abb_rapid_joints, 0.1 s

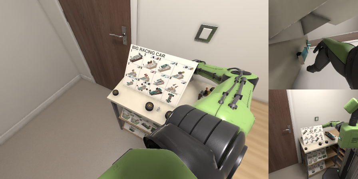R joints -25 77 58 43 26, 441 -650 71, 66 -32 -68, 63 72 28, 40, tips 15 9 124, 15 84 125, 6 43 74, -10 40 66. Torso joints 652. Base. Head -38 52. Camera 109 -47 600, 49 -38 -79, -61 -79 0
MoveAbsJ [-25.0,77.5,58.0,42.7,26.0], vmax, fine, tool0;
g_MoveTo 39.9;
Set_thumb [15.3,8.9,124.3];
Set_index [15.2,84.1,125.3];
Set_middle [6.2,43.5,74.2];
Set_ring [-9.7,40.2,66.2];
Set_torso [652.0];
Set_base [0.0,0.0,0.0];
Set_head [-37.9,52.1];

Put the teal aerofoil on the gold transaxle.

MoveAbsJ [-24.8,77.5,57.9,43.0,25.7], vmax, fine, tool0;
g_MoveTo 39.7;
Set_thumb [15.4,9.0,124.3];
Set_index [15.4,84.2,125.1];
Set_middle [6.1,43.4,74.3];
Set_ring [-9.6,40.3,65.6];
Set_torso [649.7];
